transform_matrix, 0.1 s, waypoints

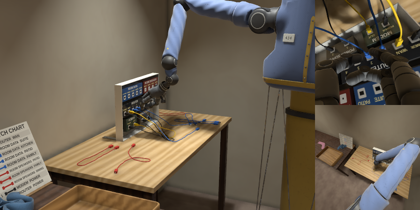R 365 -864 1007, 20 -70 -69, 94 -5 33, 0, tips 0 -24 167, 15 12 177, -15 -25 119. Base. Camera 1989 820 1573, -70 -68 -23, -69 72 0
matrix: 0.265 0.942 0.204 0.365 0.717 -0.051 -0.696 -0.864 -0.645 0.330 -0.689 1.007; gripper: 0.000; thumb: 0.000 -0.024 0.167; index: 0.015 0.012 0.177; middle: -0.015 -0.025 0.119
base: 0.000 0.000 0.000

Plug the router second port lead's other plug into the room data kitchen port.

matrix: 0.264 0.943 0.205 0.337 0.720 -0.050 -0.693 -0.781 -0.642 0.330 -0.691 1.031; thumb: 0.000 -0.022 0.167; index: 0.015 0.013 0.177
base: 0.000 0.000 0.001
